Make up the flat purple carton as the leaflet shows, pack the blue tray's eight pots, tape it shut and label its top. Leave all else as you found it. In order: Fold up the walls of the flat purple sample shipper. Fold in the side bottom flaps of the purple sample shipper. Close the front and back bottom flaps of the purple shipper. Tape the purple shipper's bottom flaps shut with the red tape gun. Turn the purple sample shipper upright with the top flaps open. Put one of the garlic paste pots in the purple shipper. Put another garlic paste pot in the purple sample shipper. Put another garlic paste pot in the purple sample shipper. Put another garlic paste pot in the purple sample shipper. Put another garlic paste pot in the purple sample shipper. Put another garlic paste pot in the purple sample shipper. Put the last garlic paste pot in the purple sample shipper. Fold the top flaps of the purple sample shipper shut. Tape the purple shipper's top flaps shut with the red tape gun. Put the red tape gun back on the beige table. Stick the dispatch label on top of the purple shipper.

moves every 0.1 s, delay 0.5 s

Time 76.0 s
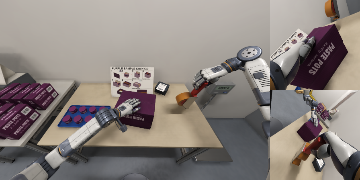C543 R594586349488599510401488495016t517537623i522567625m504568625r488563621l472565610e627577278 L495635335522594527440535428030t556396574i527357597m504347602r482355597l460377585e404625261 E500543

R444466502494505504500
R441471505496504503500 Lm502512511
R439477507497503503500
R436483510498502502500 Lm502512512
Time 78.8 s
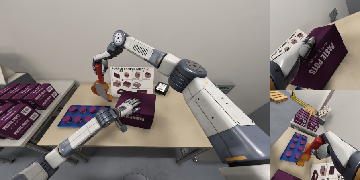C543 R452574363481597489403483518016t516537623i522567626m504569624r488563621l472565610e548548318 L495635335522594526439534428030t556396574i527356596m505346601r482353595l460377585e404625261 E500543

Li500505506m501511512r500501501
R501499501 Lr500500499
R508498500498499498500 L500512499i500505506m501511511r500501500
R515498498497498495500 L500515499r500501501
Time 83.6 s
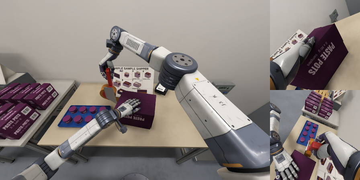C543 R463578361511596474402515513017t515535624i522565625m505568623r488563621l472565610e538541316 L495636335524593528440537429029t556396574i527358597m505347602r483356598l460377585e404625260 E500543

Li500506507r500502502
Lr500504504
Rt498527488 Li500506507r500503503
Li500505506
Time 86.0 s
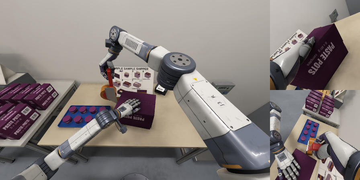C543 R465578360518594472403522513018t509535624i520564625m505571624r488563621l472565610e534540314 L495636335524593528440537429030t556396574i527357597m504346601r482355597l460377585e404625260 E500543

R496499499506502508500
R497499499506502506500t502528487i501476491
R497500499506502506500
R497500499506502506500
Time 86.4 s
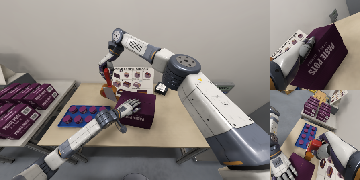C543 R462578361505597475401509513016t515535624i520566625m505568624r488563621l472565610e540543317 L495636335523593528440537429030t556396574i527357597m504347602r482355598l460377585e404625260 E500543

R497500498507502507500
R497499498507502507500 Lr501503504
R498500499505502506500
R499500500503501503500t501528487 Lr501503503
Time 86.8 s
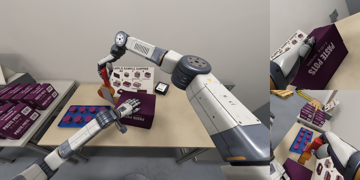C543 R459578361493598483401495515016t518536623i521567626m504567624r488563621l472565610e549544318 L495636335523593529440537429030t556396574i527357597m504347602r482355598l460377585e404625260 E500543

hold
Lr500502502
Lr500503503
Li500505506
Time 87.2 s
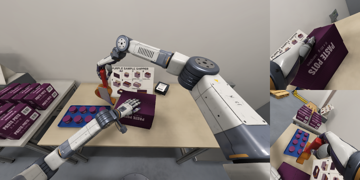C543 R457578360484598493402486517016t518536623i523567626m504568624r488563621l472565610e557545319 L495636335523593529440537429030t556396574i527357597m504347602r482355598l460377585e404625260 E500543

hold
Li500505505
hold
Rt501527488m501490496
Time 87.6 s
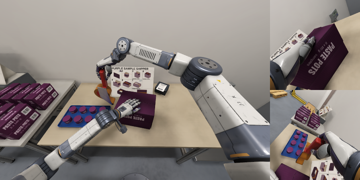C543 R457578359482598496403483517016t517537623i523567626m504569625r488563621l472565610e559546319 L495636335523593529440537429030t556396574i527357597m505347602r483355597l460377585e404625260 E500543

R501499500499500499500
R502499497498500497500 Li500505506
R502499495497500496500
R502499495497500495500 Li500504505
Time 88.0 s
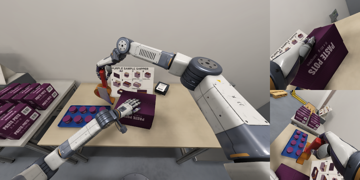C543 R457578359482598496403483517016t517537623i523567626m504569625r488563621l472565610e559546319 L495636335523593528440537429030t556396574i527357597m504347602r482355597l460377585e404625260 E500543

R503499496498500495500
R503499496498501495500e496489499
R507499497497501492500e494487498 Li500504504
R511499498497500488500e490485497
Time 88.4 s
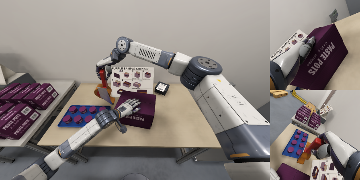C543 R457578358484599494403486518016t516536624i523566626m505569625r488563621l472565610e558545319 L495636335523593528440537429030t556396574i527357597m504347602r482355597l460377585e404625260 E500543

R509500500496500481500e470483496
R502501502495500475500e449482490 Li500504505m500518516
R498500502496500479500t504531486
R499500501t506533484i497481492m500492497
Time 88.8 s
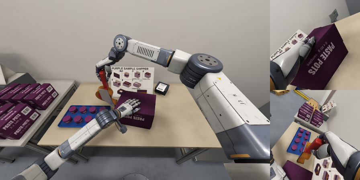C543 R458578356492599491402494518016t516536624i523566626m505569625r488563621l472565610e557542318 L495636335524593528440537429030t556396574i527356597m504346602r482355597l460377585e404625260 E500543

Li500503504r500504504
R507500502t507531486i497479492m500489497
Li500505505m500518517
hold
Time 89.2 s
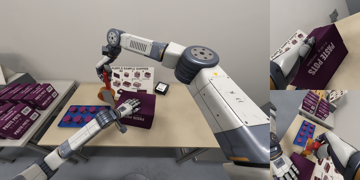C543 R461578355516598485403518518017t514533625i523564625m505568623r488563621l472565610e545535316 L495636335523593529440537429030t556396574i527356597m504346602r482355597l460377585e403625260 E500543

R502501502499500496500 Li500504504
R503501503499500494500 Li500504503m501518516
R503501504498500492500 Li500505504m500517516r500504505
R502501505498500491500
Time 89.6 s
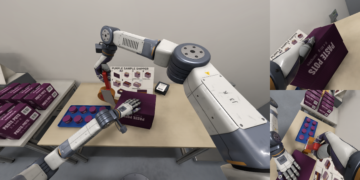C543 R461577354522596484405525518018t514535624i521566625m505570623r488563621l472565610e541534315 L495636335523593528439537430030t556396574i527356597m504346602r482355597l460377585e404625260 E500543

R503501504498500491500 Li500504504m500518516
R504501503 Li500503504m500517516
Rt507529487i499476491
Lm500518516
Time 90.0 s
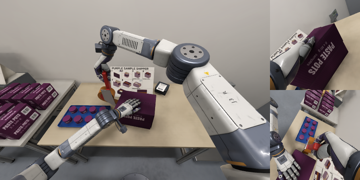C543 R461577354524596484405526518018t514535624i521566625m505570624r488563621l472565610e540534315 L495636335523593528439537429030t556396574i527356597m504346602r482355597l460377585e404625260 E500543

Li499505506
R505501501
R507492501 Lm500519516
R510481502500501496500
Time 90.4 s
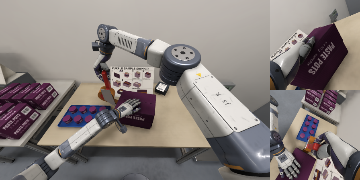C543 R461577355529594482407532517019t514536624i521568625m505572624r488563621l472565610e534534313 L495636335523593528439537429030t556396574i527357596m504346601r482355597l460377585e404625260 E500543

R517476501500501499500
R525479498501501503500 Lr500504504
R533485497501500506500t507528488i500474491m500486496e551490506
R537491496501500508500e557494505 Li499504504
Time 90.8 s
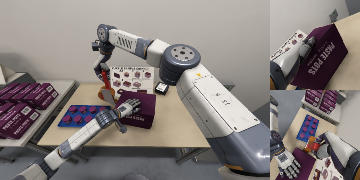C543 R461577356529594483407532517019t515536624i520568625m505572624r488563621l472565610e534534313 L495636335523593528439537429030t556396574i527357597m504346602r482355597l460377585e404625260 E500543

R538494495501500509500e558500502 Lm500519516
R538496494501501509500e557505499
R538498495501501509500e554509496 Lm501519517
R538501495501500509500e551511493
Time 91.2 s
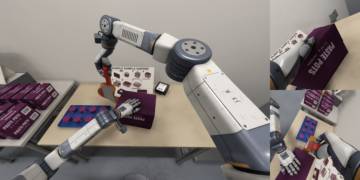C543 R465569355524596484405527518019t515536624i520569625m505572624r488563621l472565610e542531314 L496636335524593528439537430030t556396574i527357597m504347602r482355598l460377585e405625260 E500543

R538503495501500509500e548514491
R538505494501500509500t508527488m499484495e547516488
R538507495500500508500e544517486 L499514500m501519517
R537509495500500507500e540517484
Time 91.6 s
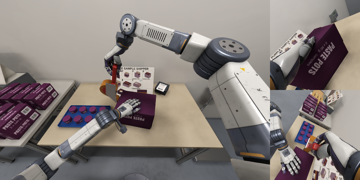C543 R477566353506599488402508519019t515536624i522569625m505573625r488563621l472565610e567531315 L495636335524593529439537430029t556396574i527357597m504347602r482355598l460377585e404625260 E500543

R537511495500500506500
R536512495500500505500 Li500503504r500503503
R533513496500500504500
R529512497500500504500
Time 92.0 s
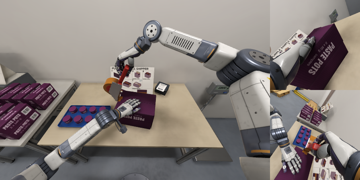C543 R490566350487599492402488519019t515536624i522569625m505573625r488563621l472565610e589539312 L495636335524593528439537430030t556396574i527357597m504347602r482355598l460377585e404625260 E500543

R519510498 Li500503503m501519516
R510508500 Li500502502
Lr501503504
Li500503503
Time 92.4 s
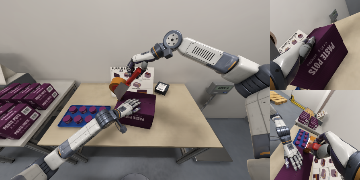C543 R503567348472596495405474518019t516536624i521569625m504572624r488563621l472565610e605547305 L495636336523593528439537429030t556396574i526357597m504347602r482355598l460377585e404625260 E500543

hold
L499509500
Rt505527487m500486495 L499497500m501519517r500503503
L499485499492500506500
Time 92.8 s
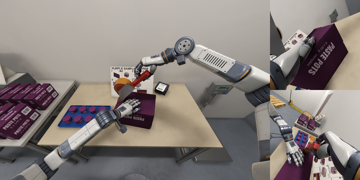C543 R510569347466594496407467518019t517536624i521569625m504571624r488563621l472565610e612552300 L495636335523593528440537429030t556396574i527357597m504347602r482355597l460377585e403625260 E500543

R500505501 L500474497491500507500i499501501m500517515
L498470489490500508500i500498498m499515512r500498498
L494474477490501508500i500497497m499509506r500497497
L491484468491502507500m500490492l500499499
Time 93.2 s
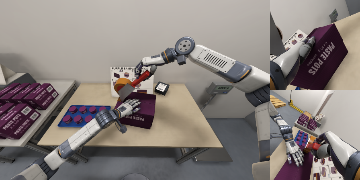C543 R511569347466594496407467518019t517536624i521569625m504571624r488563621l472565610e612552299 L495636335523593528439536429030t556396574i527357597m504347602r483355598l460377585e404625260 E500543

L489497465492504506500m500485488l500500499
L490509471494504505500m500486488
L494519483497503503500m500491491l500501500
Rt504528488 L498525493m500494493
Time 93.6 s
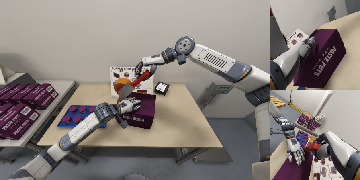C543 R511569346466594495407467518019t517536623i521568625m504571624r488563621l472565610e612552299 L494627332516597520438525426020t556396574i526359599m505365618r483357600l460377585e405622268 E500543

L500526498
R505505500498500498500 L499522500
R516505501497499499500 L499516500m501503504r500501500
R528505502495499499500e511500490 Lm501505507r500502502
